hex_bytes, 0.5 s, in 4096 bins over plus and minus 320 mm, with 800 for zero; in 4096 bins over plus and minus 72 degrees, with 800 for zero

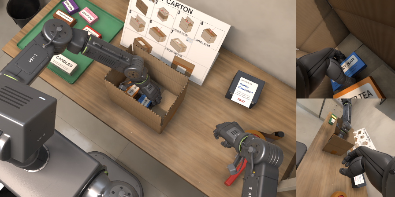R 229 909 213, -1 100 0, -49 0 87, 12, tips 13 27 104, 18 52 105, 3 52 105, -10 52 102, -23 54 92. L -6 1153 448, -14 99 10, -80 -17 58, 59, tips 12 -3 105, 18 -75 105, 3 -74 105, -11 -75 102, -23 -77 91. Base. Camera 1182, 0 93 36, 100 0 0

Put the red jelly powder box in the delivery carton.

800800800800800800D9A8008008008008008008008008008008008008008008007EC86951C80080080046C800800800800800800800800800800800800800800800800800800
